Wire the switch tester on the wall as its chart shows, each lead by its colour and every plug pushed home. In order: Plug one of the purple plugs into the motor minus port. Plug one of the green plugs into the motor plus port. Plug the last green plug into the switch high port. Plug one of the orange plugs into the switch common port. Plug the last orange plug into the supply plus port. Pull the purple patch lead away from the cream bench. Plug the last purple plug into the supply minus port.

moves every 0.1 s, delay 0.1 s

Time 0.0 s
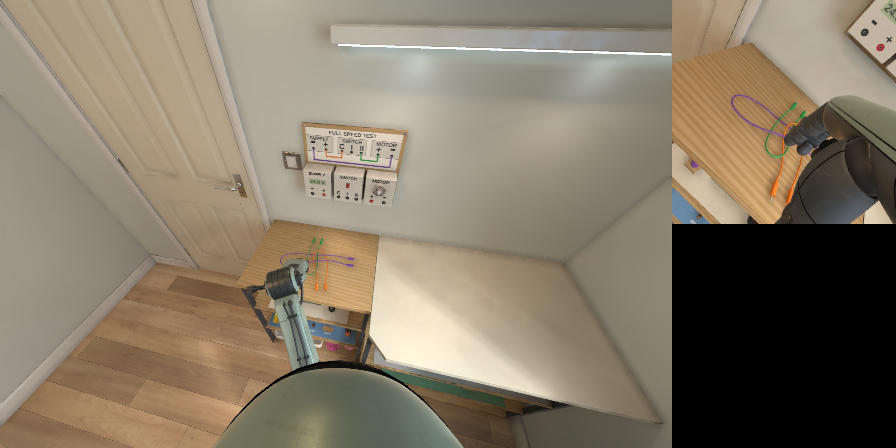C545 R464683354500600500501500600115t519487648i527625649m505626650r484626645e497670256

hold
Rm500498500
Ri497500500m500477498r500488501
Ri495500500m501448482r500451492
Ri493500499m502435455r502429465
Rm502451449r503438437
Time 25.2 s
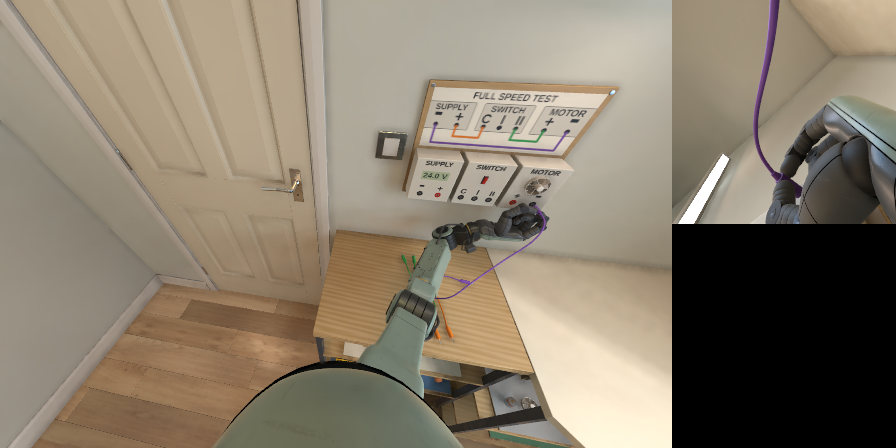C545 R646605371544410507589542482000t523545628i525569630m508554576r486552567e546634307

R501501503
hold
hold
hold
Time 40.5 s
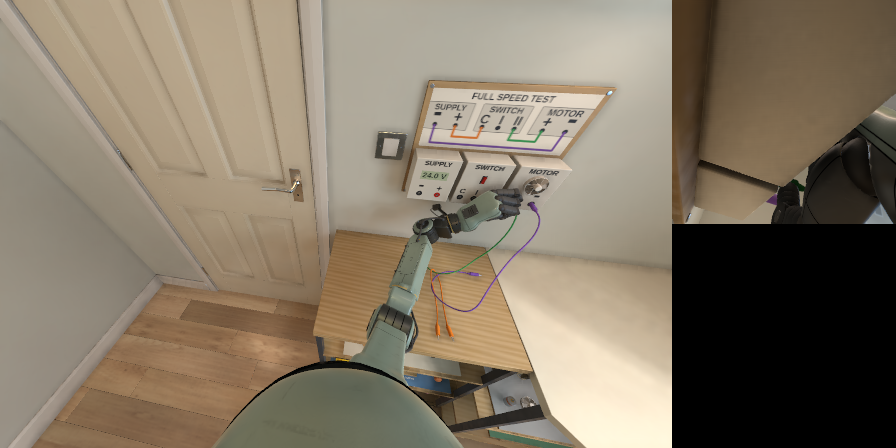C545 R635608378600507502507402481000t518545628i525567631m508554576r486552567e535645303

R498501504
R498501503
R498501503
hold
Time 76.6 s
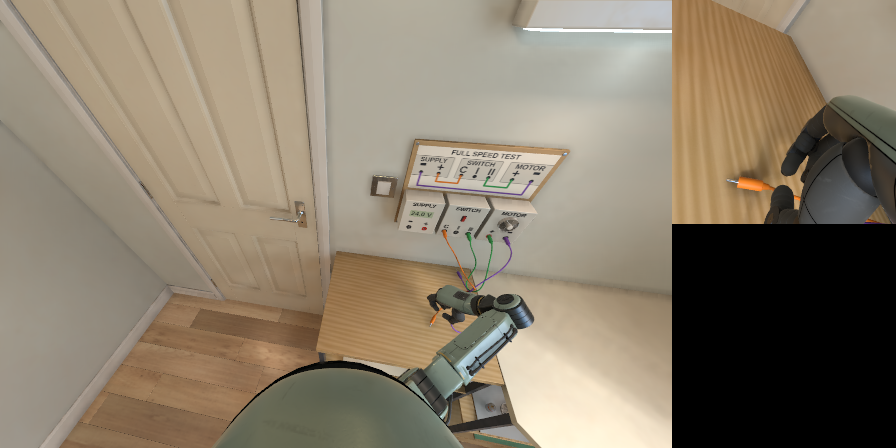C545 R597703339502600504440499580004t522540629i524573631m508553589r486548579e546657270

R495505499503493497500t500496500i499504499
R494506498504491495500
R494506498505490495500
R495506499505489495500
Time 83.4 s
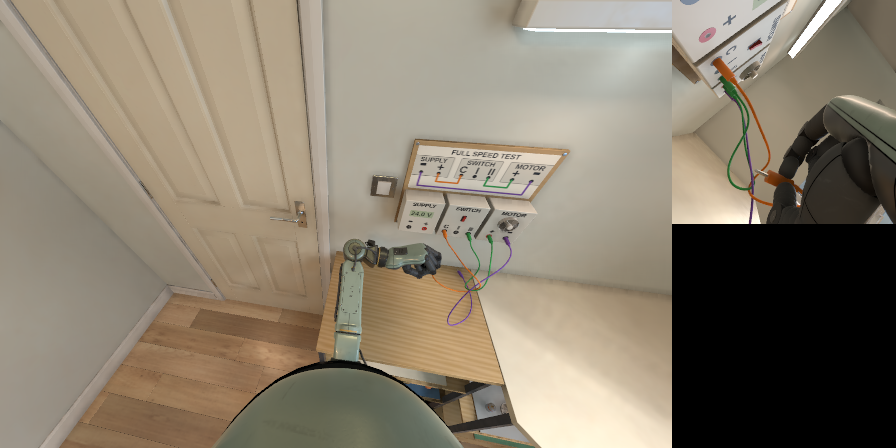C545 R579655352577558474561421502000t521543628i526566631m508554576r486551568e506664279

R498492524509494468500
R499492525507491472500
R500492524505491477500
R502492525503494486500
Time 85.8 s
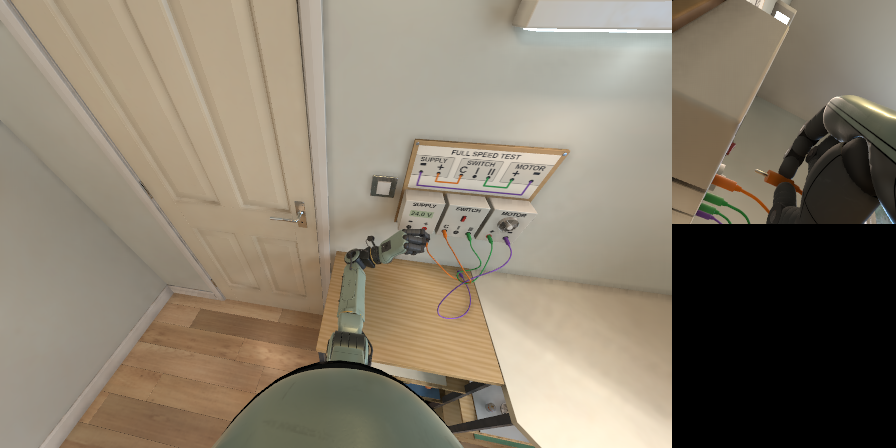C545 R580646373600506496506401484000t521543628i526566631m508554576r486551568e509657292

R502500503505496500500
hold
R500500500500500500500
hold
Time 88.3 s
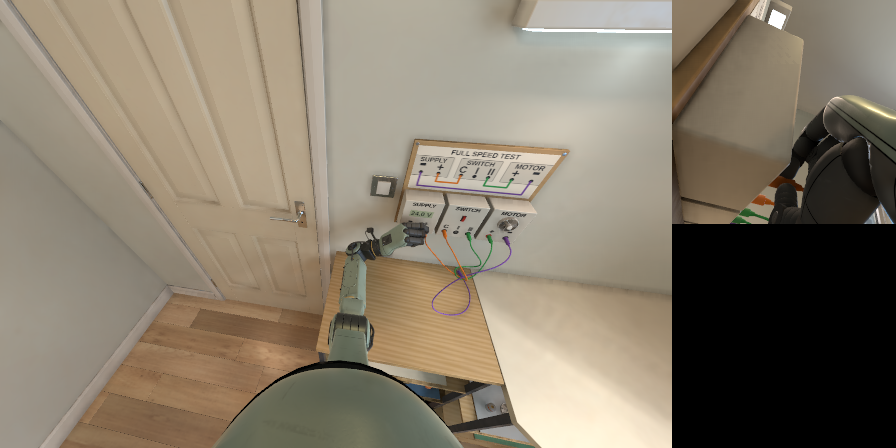C545 R581645382600506503507403476000t520543628i525566631m508554576r486551568e510651302

R501500510i505477484m500500499r500500499
R501500511
R501500513500500500500t508524486
R502500514
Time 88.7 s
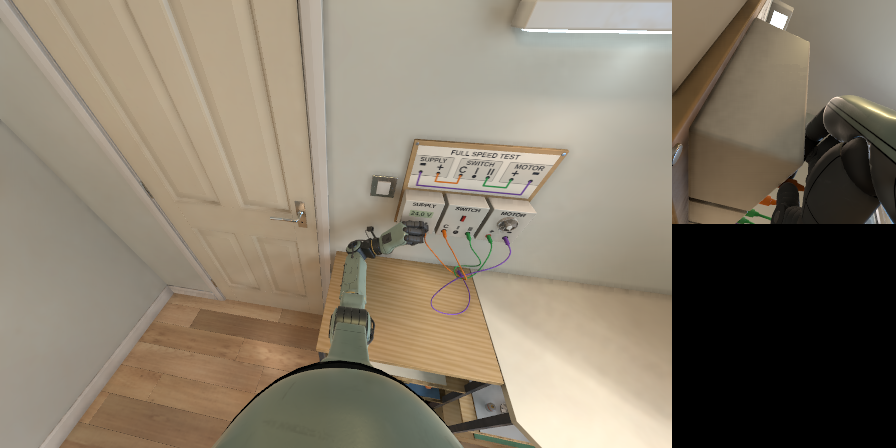C545 R581646385600506502507403476000t518545628i525567631m508554576r486551568e511649306

R501500512
hold
R500500507t509523486
R500500503
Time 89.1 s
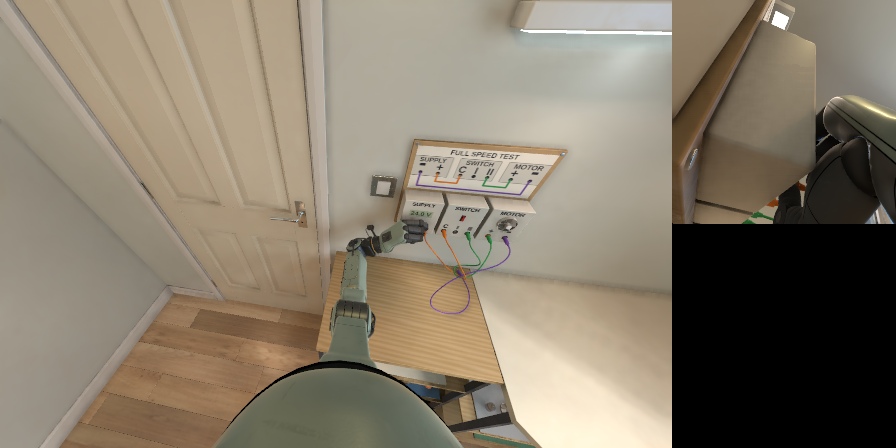C545 R582646387600506502507403476000t517545628i525567631m508554576r486551567e512647309

hold
R499500503
hold
hold
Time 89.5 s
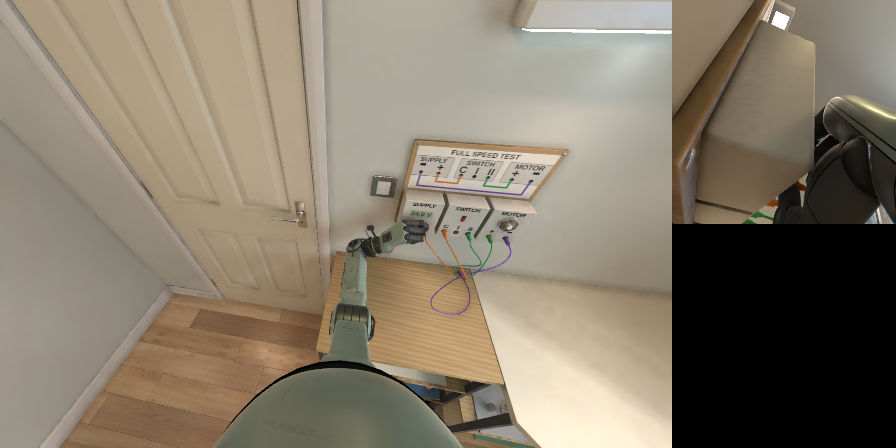C545 R582646386600506503507403476000t517545628i525567631m508554576r486551567e511648307

R499500502t504512494i502487493
R499499499t500499500i500499500
R498499498i501500500
R495500497i500501500
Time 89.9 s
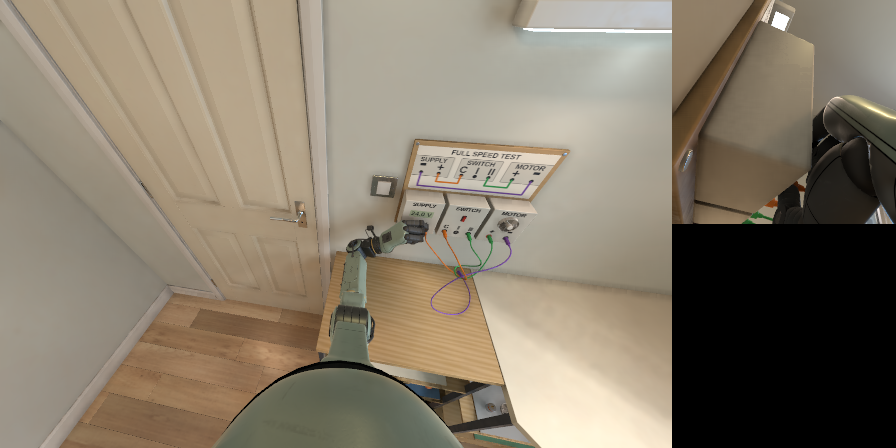C545 R581645385600506503507403476000t517544628i524567632m508554576r486551567e511649305

R488500494t500500499i500501499
R479499490t500499500i500501499
R470499484t501495500i500505499m500500501r500499501
R468499476t503498501i500502500m500499506r500498506
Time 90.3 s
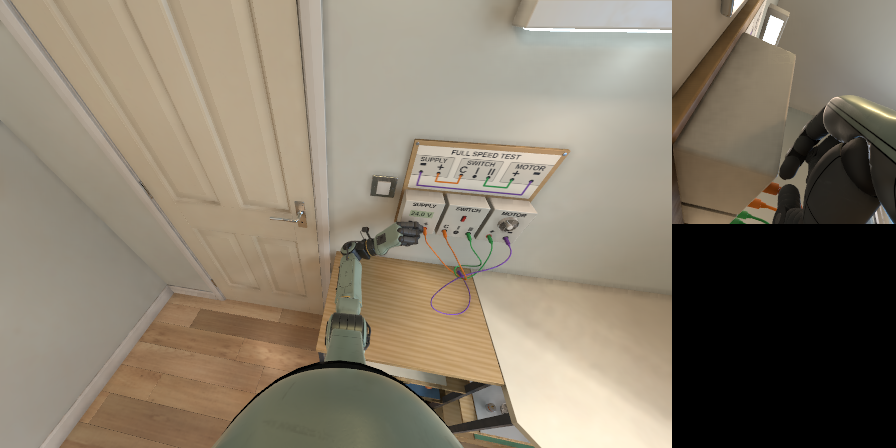C545 R574645382600507502507403476000t517543628i525569631m508554576r486551567e508652301

R481503467t504496501i499504500m500499507r500497508
R498507460500501501500t504495501i499505500m500500507r500497508
R509510456498504508500t503496500m499500507r500499507
R515513455495508515500m499500506
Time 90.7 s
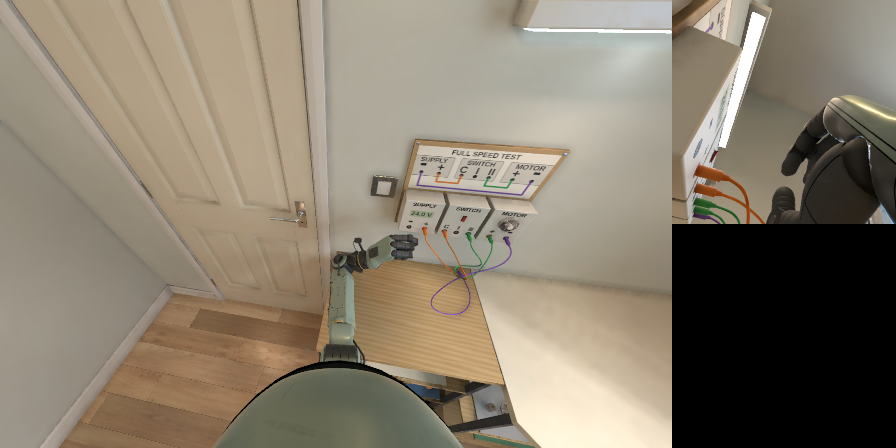C545 R569647367600510502510403477007t521538629i524575631m508553583r486548576e504661286

R517516455493510521500m500499505
R520517456491509526500m500500502
R523519457489508529500m500500501
R526520457487506530500m500500501r500500501
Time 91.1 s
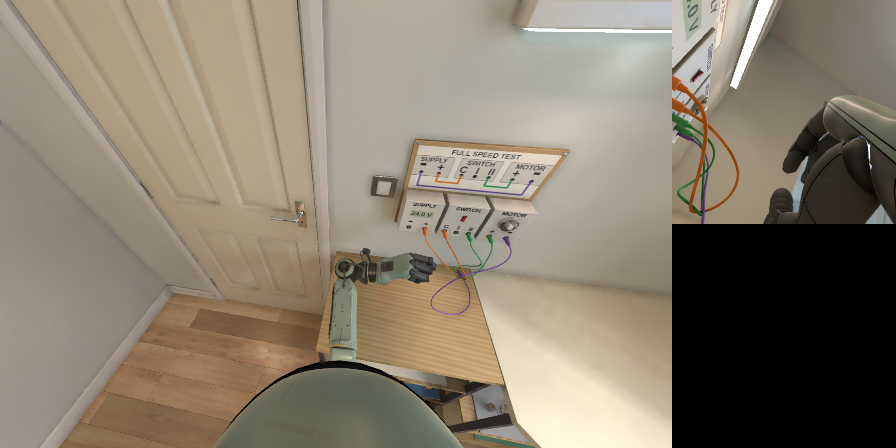C545 R577656346590542487540410485009t522537629i524577631m508552589r486548579e505667270

R528521459485504531500
R529522463484501531500
R529523466484497530500
R530523469484494530500
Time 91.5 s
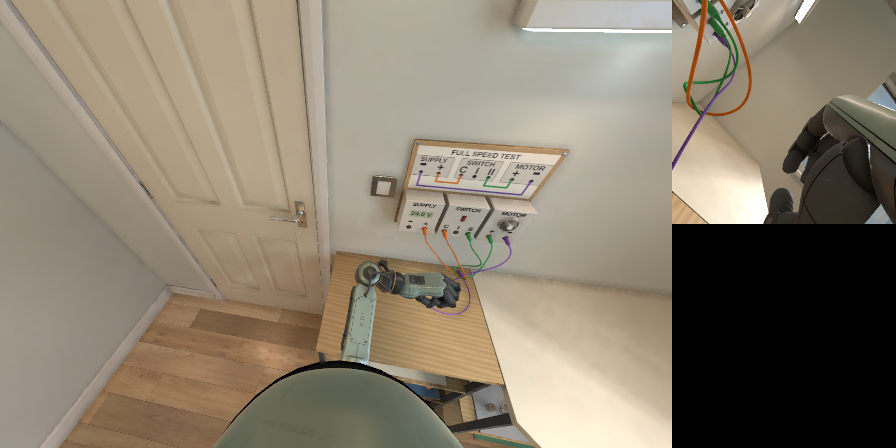C545 R587667328562573470577436502009t522536629i524577631m508552590r486548580e507669262

R531523471484491529500
R531522474485487528500
R530522478486484527500
R529522482487481525500
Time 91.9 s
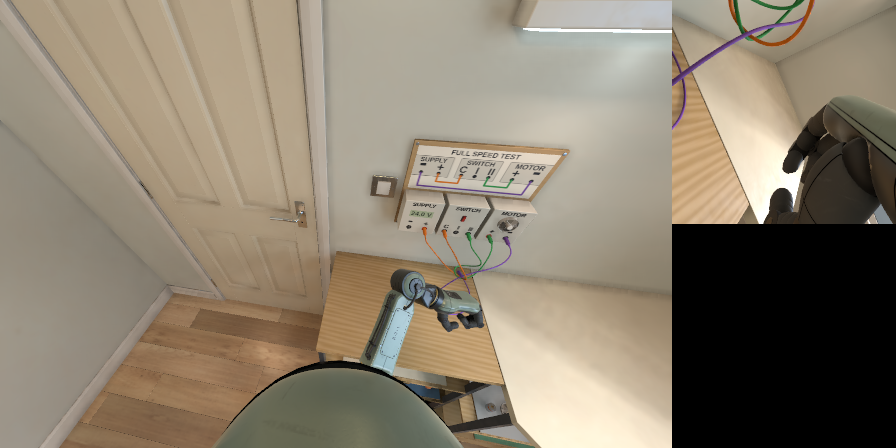C545 R599677315533585458594477527009t522536629i524577631m508552590r486548580e512669260

R528521486489477523500
R527520490492474521500
R526519494495472518500
R524518497497470516500
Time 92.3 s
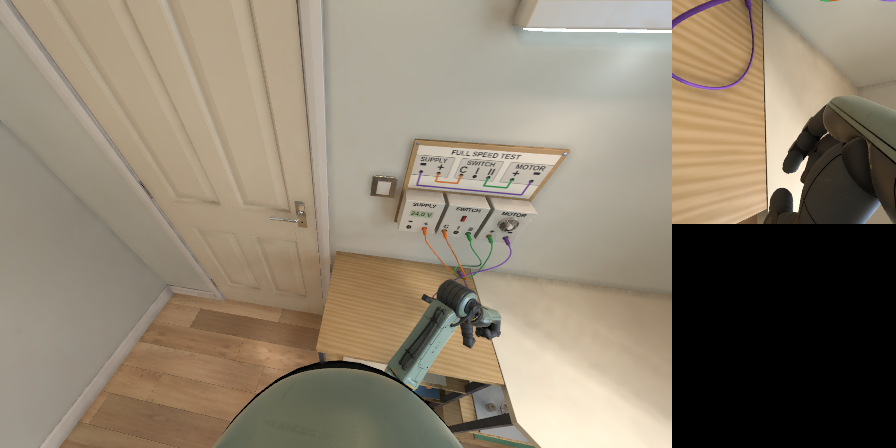C545 R611687310519587454579515560009t522536629i524577631m508552590r486548580e521667261

R521516501499469514500
R520515505501468512500
R519514509503468510500
R518513513506468509500
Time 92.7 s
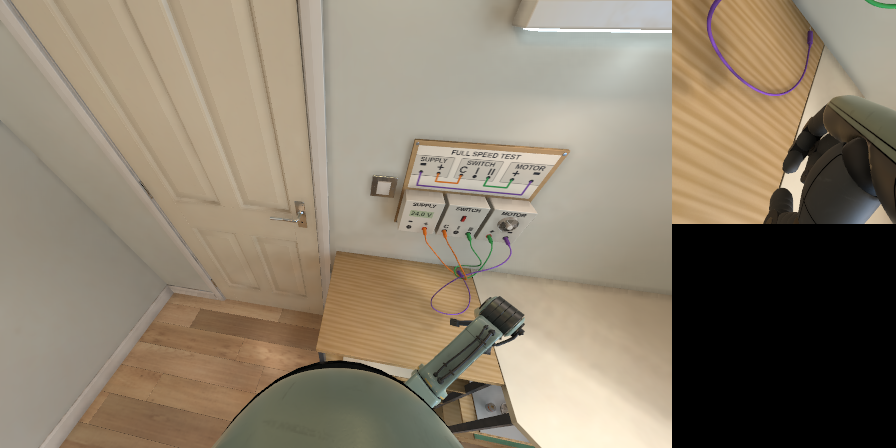C545 R620694311521590462538528588009t522537629i524577631m508552590r486548580e532664262

R516512518509467508500
R515511523511468507500
R513509526511471506500
R511506527510477506500
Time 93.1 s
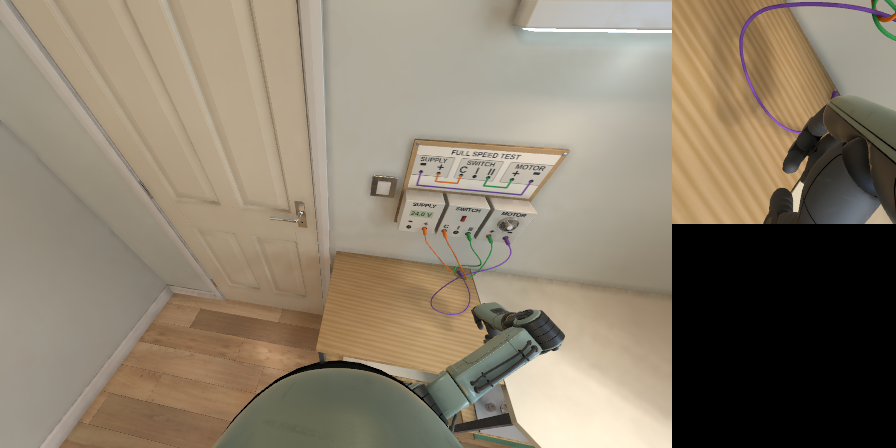C545 R627700321524596485489518598009t522537629i524577631m508552590r486548580e545659263

R509505527510480507500
R508504528509484506500
R508503531506490505500
R507502535503494504500
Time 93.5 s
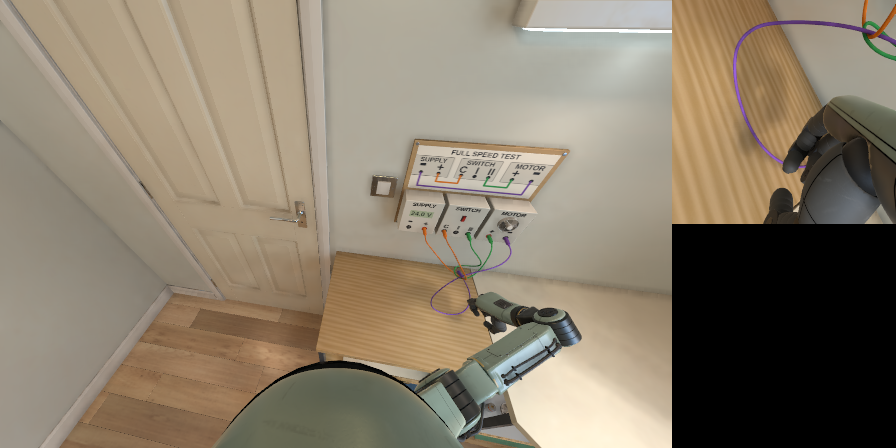C545 R631702334516599504461503592009t522537629i524577631m508552590r486548580e559649268

R506502534501496503500
R504501530
R502500519
R500500507
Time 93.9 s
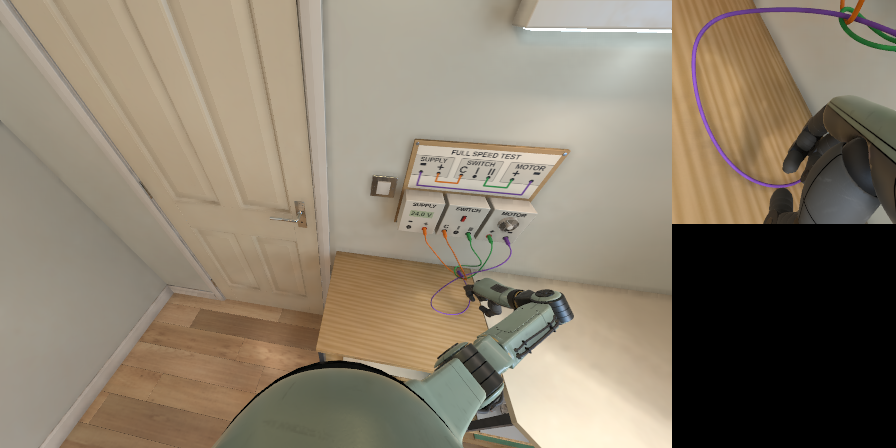C545 R633703348512599506456500590009t522537629i524577631m508552590r486548580e569638277

hold
hold
R498509502
R495517503
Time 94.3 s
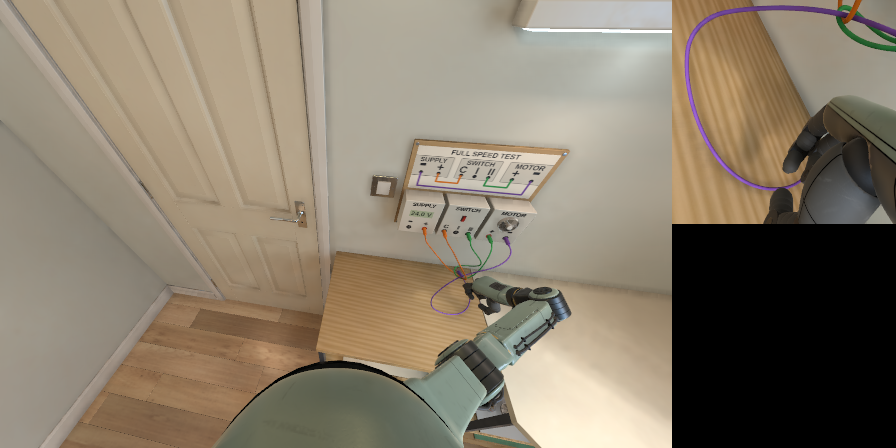C545 R633703349513599506457500590009t522537629i524577631m508552590r486548580e569637279

R494521503
R495521502
R498518502
R499514501
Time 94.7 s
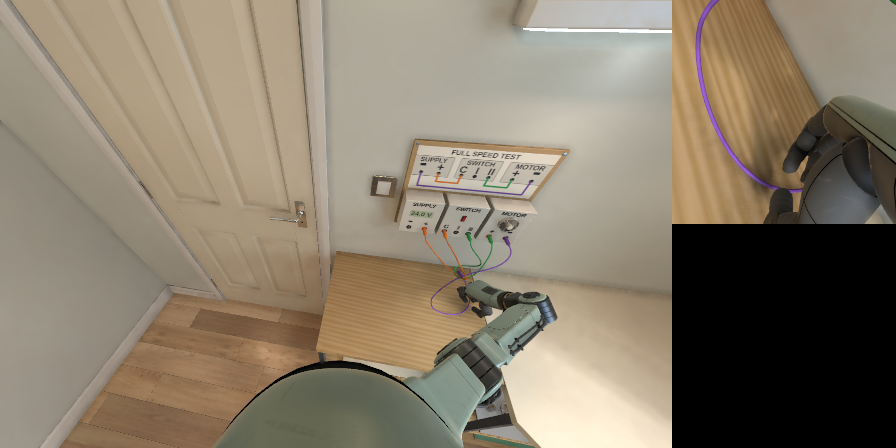C545 R631712350512599506457500590009t522537629i524577631m508552590r486548580e569636280

R500509500
R500505500
hold
hold
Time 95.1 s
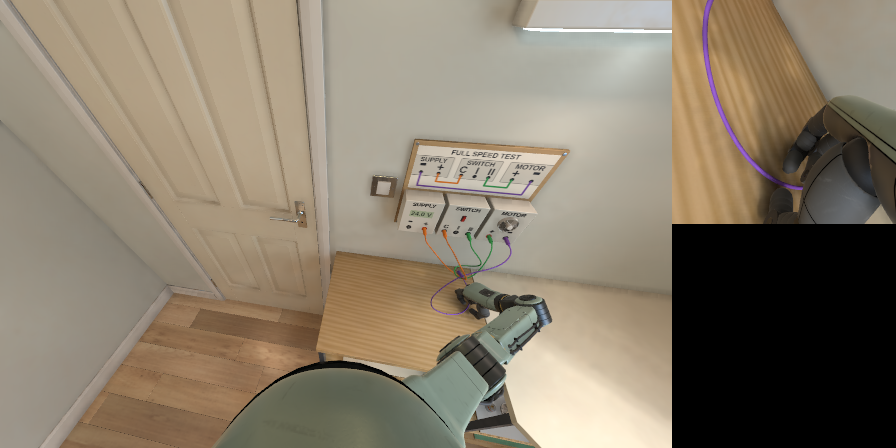C545 R631716350512599506457500590009t522537629i524576630m508552590r486548580e570635280

Rt500501500i500498500
Rt500504500i500495500
hold
Ri501495500
Rt500502500i501495500
hold
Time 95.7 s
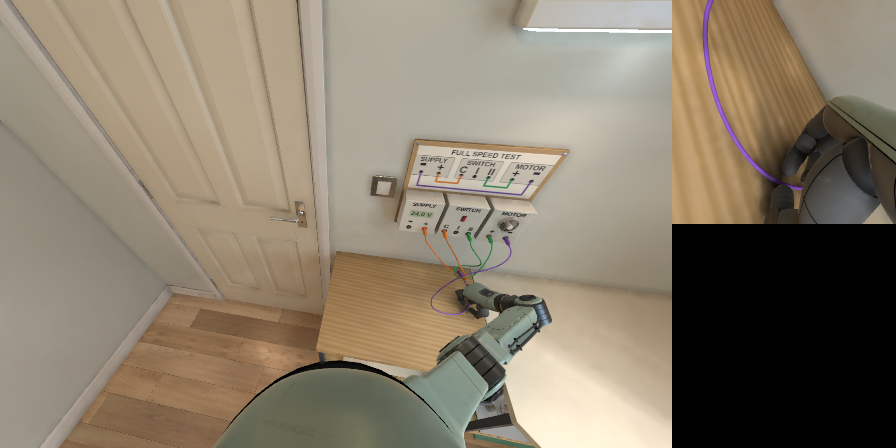C545 R631716350512599506457500590003t522540629i524572630m508552590r486548580e570635280

Rt500503500i500496500
Rt500503500i500496501
Rt500504500i500496501
Rt500504500i500496501
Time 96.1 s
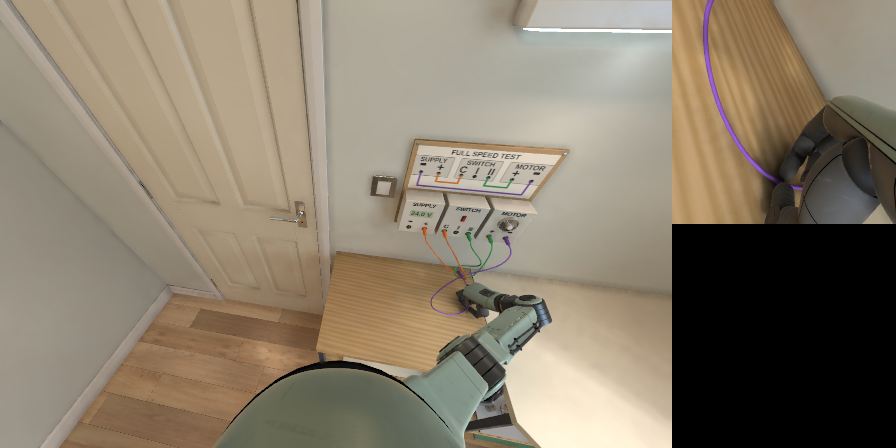C545 R631716350512599506457500590000t522543629i525567630m508552590r486548580e570635280

Rt500504500i500497500
Rt500504500
Rt500504500i501495499
Rt500505500
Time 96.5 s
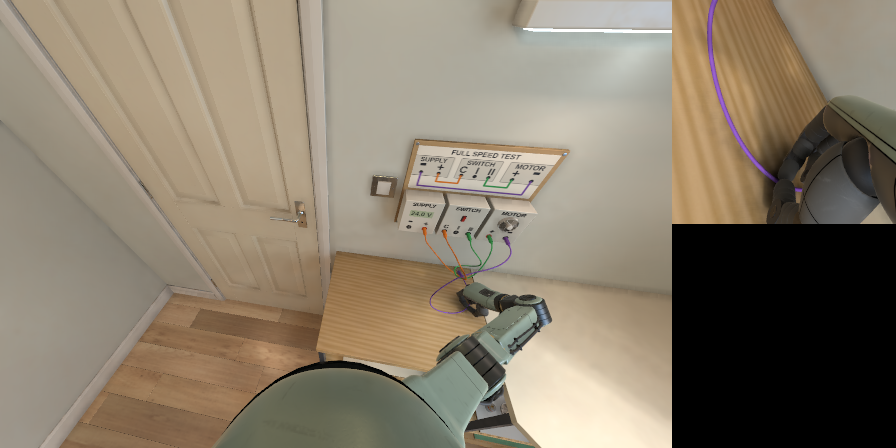C545 R631716350512599506457500590000t522546629i525563631m508552590r486548580e570635280

Rt500502499i500498499
R499502499t500506496i501494496m500500497r500501497
R495501495t501510494i502490494m500499496r500500496
R489499490t501511494i502489494
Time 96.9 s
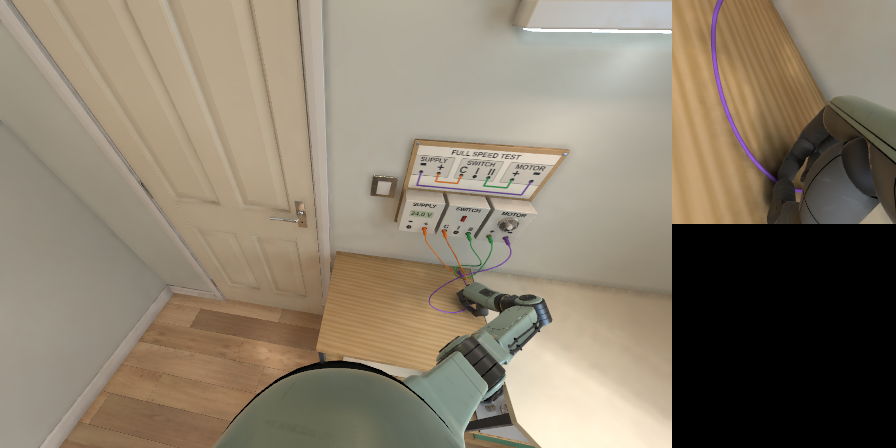C545 R631715350513599506457500590000t522547630i525563631m508552589r486548579e570635280

R481497485501500500500m500500496r500500497
R477497482m500500496r500500497
R479498483m500500496r500500497
R485499487m500500496r500501497
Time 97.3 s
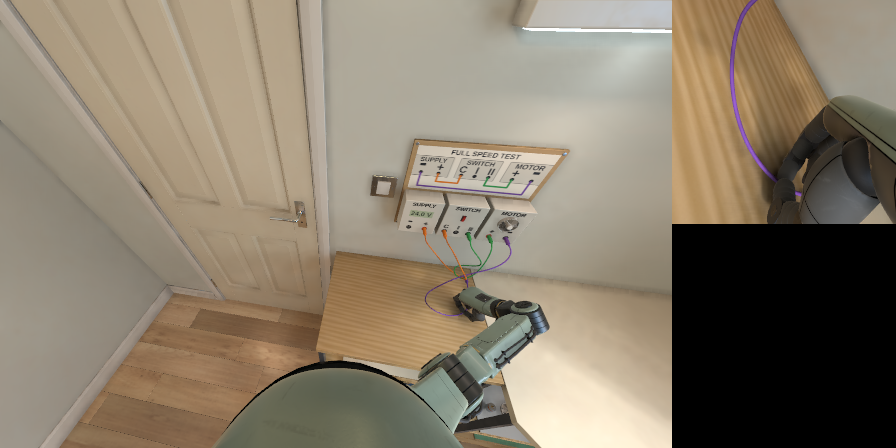C545 R624714344513599507457499590000t522547630i525563631m508552584r486549575e560647274

R491500493m500500496r500501497
R497501497i502490494m500500496r500501497
Rt501508496i502493496m500500497r500501497
Rt500506497i501495497m500501498r500501497
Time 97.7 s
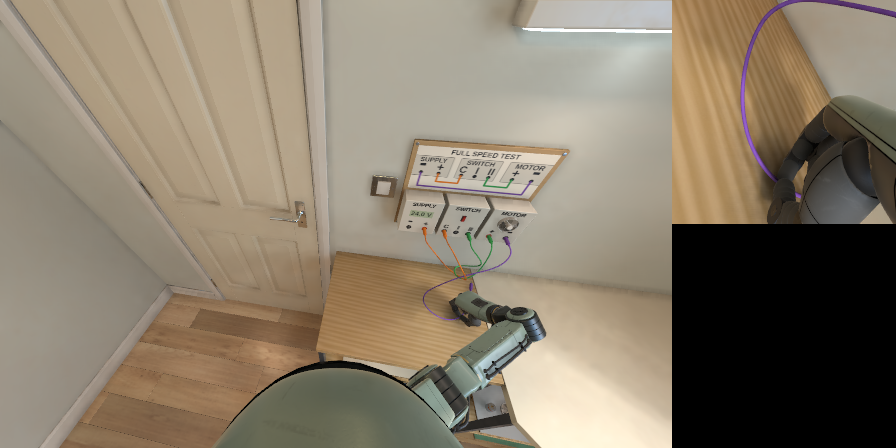C545 R620714340513599507457499590000t522547630i525563631m508552579r486549571e555652270

hold
Rm500502499r500501498
Rr500501499
Rm500501499
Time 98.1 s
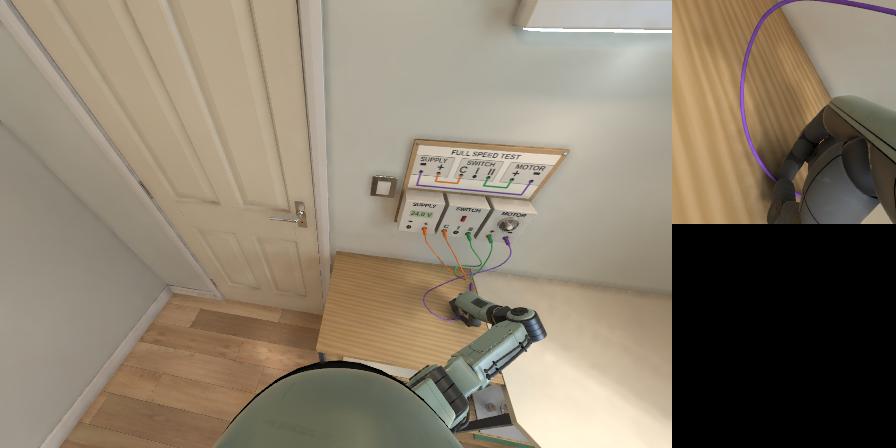C545 R620714340513599507457499590000t522547630i525563632m508553577r486551568e555651270

hold
hold
hold
hold
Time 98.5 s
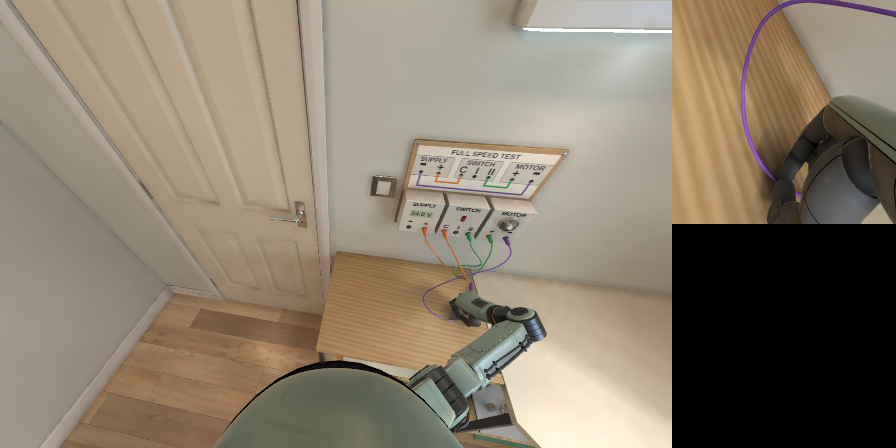C545 R620714340512599507457499590000t522547630i525563632m508554576r486551567e555651270

R493500495499500500500
R486500489
R480500484
R475499480
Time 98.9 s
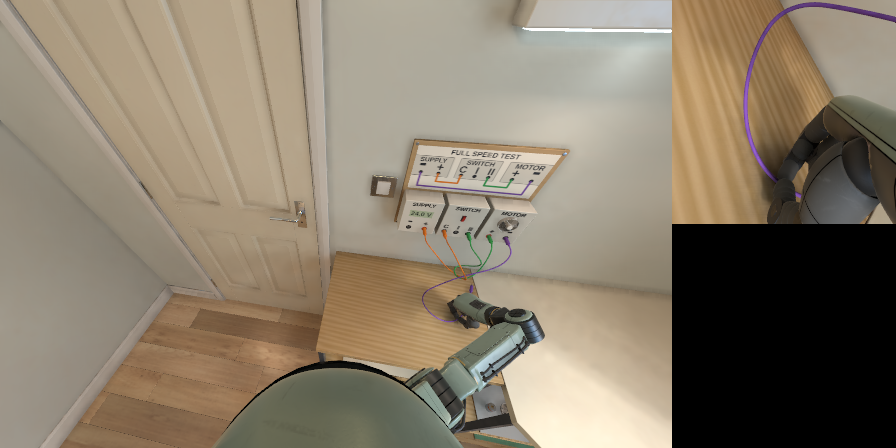C545 R617714338513599506457500590000t522547630i525563632m508554576r486551567e552654268

R472500477i501494496
R470500475t501508496i502493496
R469500475t501509495i502492495
R470500475i502491494
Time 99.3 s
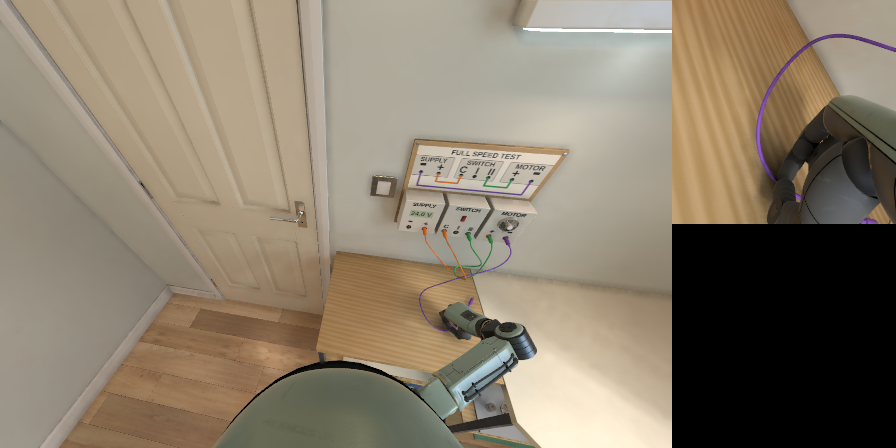C545 R605714328513599506457500590000t522547630i525563631m508554576r486551567e539662261

R470501475t501511494i501490494
R470501475
R472500477
R475500480
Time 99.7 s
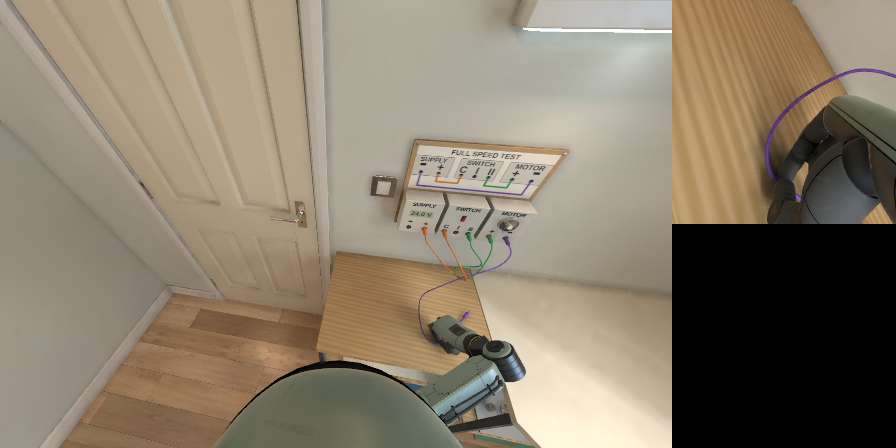C545 R592714317513599506457500590000t522547630i525563631m508554576r486551567e525668252

R480501484
R485501488
R493500494
Rt501508495i502492495
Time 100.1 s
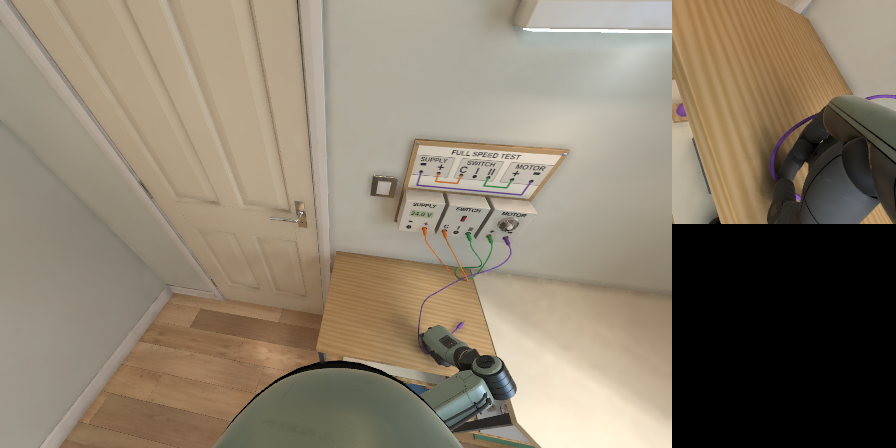C545 R582714309513599506457500590000t522547630i525563631m508554576r486551567e515670247

R500500500t500505497i501495497
hold
hold
hold
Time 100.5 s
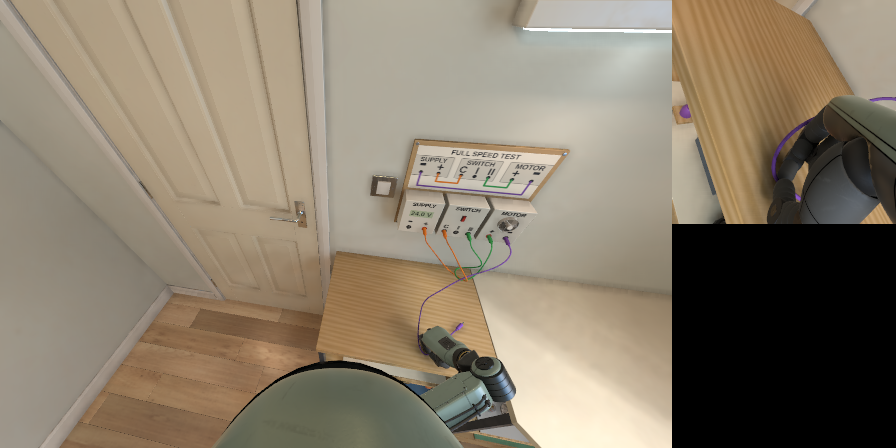C545 R582714309513599506457500590000t522547630i525563631m508554576r486551567e514670247

hold
hold
Rt500503498i500498498m500500502r500499503
Rt500497499i500505499m500499505r500499506
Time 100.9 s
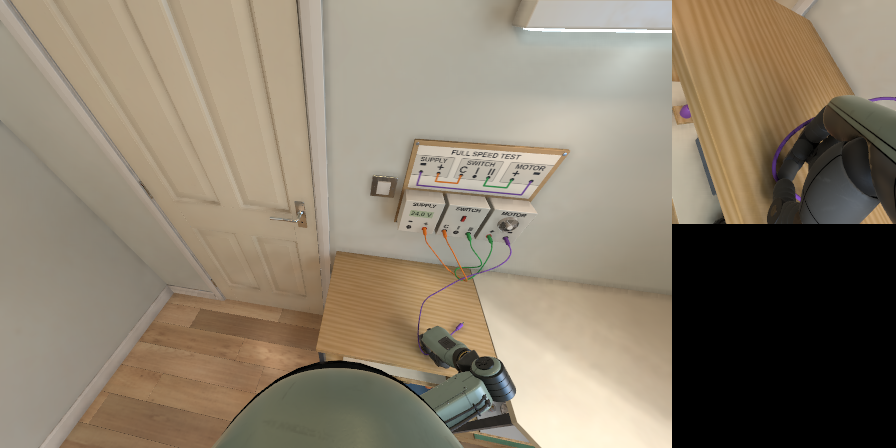C545 R582714309512599506457500590000t522547630i525563631m508554576r486551567e515670247

Rt500493499i499509499m500499511r500496509
Rt500492500i499510500m500499507r500497508
Rr500499506
Rt500498500i500502500m500500503r500501504
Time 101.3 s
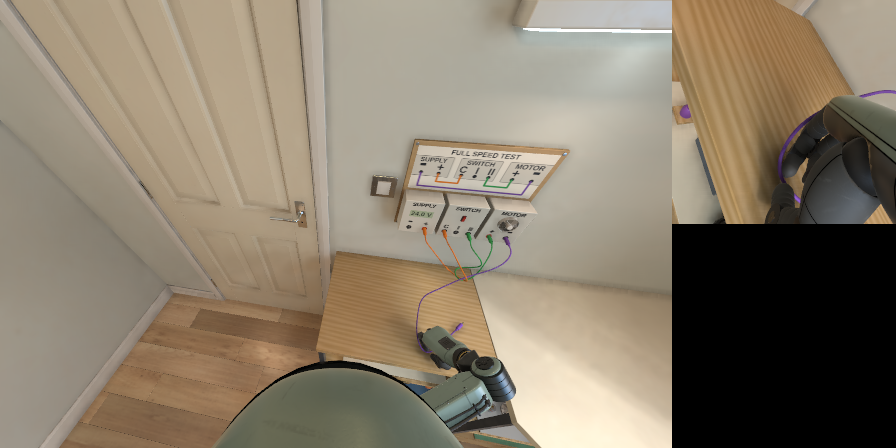C545 R582714309512599506457500590003t522540629i524572631m508553585r486547577e515670247

Rm500500505
R500499500
R500494500
R502488501
